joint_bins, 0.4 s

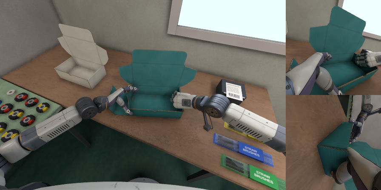R joints 35 57 -57 116 52 -32 -57, 536 -161 34, 76 0 -64, -6 100 -7, 4, tips 8 29 122, 20 48 124, 5 47 123, -12 46 121, -28 49 109. L joints 21 50 -45 116 53 -22 53, 490 69 71, 3 -81 -58, -97 11 -22, 96, tips 15 20 119, 21 -112 120, 4 -112 122, -14 -115 117, -30 -114 95. Torso joints 607. Base. Head 3 50. Camera 120 6 565, 64 3 -77, 5 -100 0

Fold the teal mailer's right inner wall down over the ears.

127 126 126 124 128 131 126 0 128 128 128 128 128 128 128 128 128 128 128 128 128 128 128 128 128 128 128 128 128 128 255 128 127 129 128 128 128 128 128 128 129 129 128 128 129 129 128 128 128 128 128 128
